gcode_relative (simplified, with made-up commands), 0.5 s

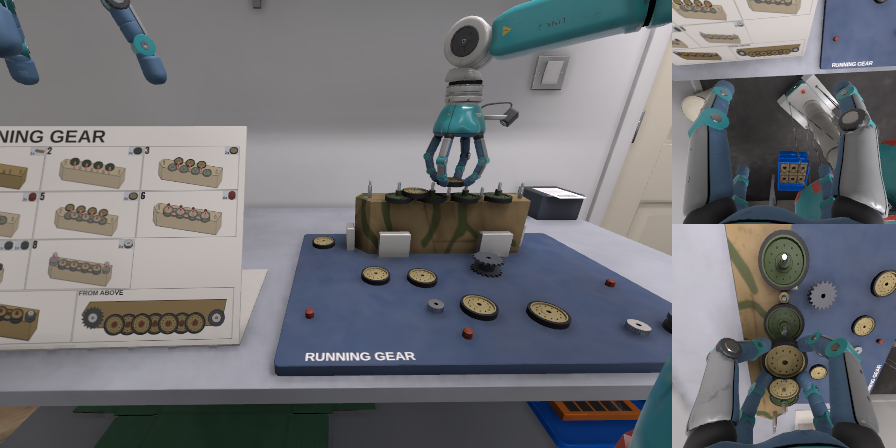R 377 -576 971, -1 0 -100, -5 100 1, 44, tips 0 -27 123, 29 0 122, 0 30 123, -29 0 123. L 415 -52 1112, 0 0 -100, 0 -100 0, 126, tips 0 73 123, 73 0 123, 0 -73 123, -73 0 123. Base. Head -43 21. Camera 145 -63 1077, 68 -64 -36, -68 -73 0

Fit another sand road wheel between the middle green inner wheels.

T1 G91 G1 X0.3 Y-0.5 Z-7.0 A0.0 B0.0 C0.0 S29.1
